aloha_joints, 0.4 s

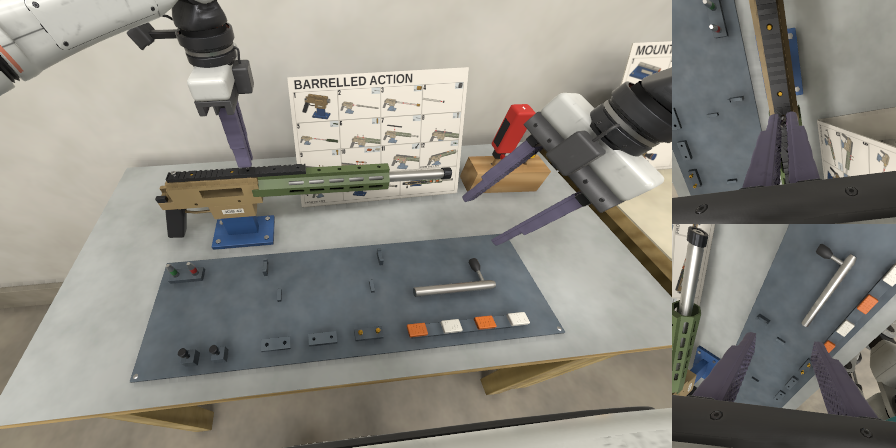R joints 102 79 -91 122 106 -77 -69, 399 -264 1023, 16 34 -92, -90 -32 -28, 66. L joints 98 16 -90 59 96 -96 -47, 580 116 1022, 0 0 -100, 100 0 0, 8. Torso joints 381. Base. Head -6 51. Camera 146 -8 1345, 63 -7 -78, -10 -99 0
[1.714, 0.279, -1.576, 1.034, 1.674, -1.669, -0.812, 0.06, 1.773, 1.379, -1.594, 2.123, 1.842, -1.338, -1.209, 0.52, 0.381, 0.000, 0.000, 0.000, -0.103, 0.888]

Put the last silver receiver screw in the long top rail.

[1.690, 0.286, -1.580, 1.050, 1.661, -1.648, -0.796, 0.00, 1.773, 1.379, -1.594, 2.123, 1.843, -1.338, -1.209, 0.52, 0.381, 0.000, 0.000, 0.000, -0.103, 0.888]
